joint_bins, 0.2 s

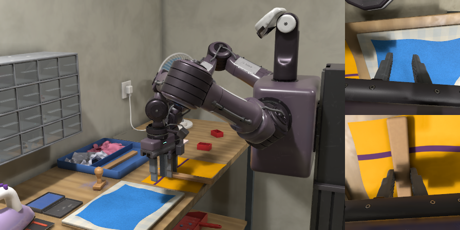R joints 118 11 -122 102 -59 21 3, 442 -18 844, 0 0 -100, -6 -100 0, 27. L joints 142 54 -128 128 -77 26 145, 380 231 939, -1 0 -100, 22 97 0, 34. Torso joints 622. Base. Camera -99 1254 1405, 38 -89 -24, -92 -39 -1

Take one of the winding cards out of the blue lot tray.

127 127 128 127 128 127 128 57 128 128 128 128 128 128 128 79 128 128 128 128
